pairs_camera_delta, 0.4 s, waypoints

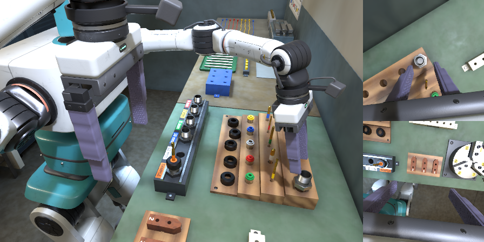R -92 32 403, 2 82 57, -25 56 -79, 128. L 289 99 626, 25 88 40, -59 46 -66, 50. Base. Camera 581, -2 -82 -57

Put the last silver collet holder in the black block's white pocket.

R: position x=+0 y=+0 z=+0 rotation rx=+0.1 ry=+0.0 rz=+0.0 | L: position x=+25 y=+40 z=+20 rotation rx=-0.1 ry=+1.1 rz=-0.9 | base forward=+0 left=+0 turn_left=+0.0
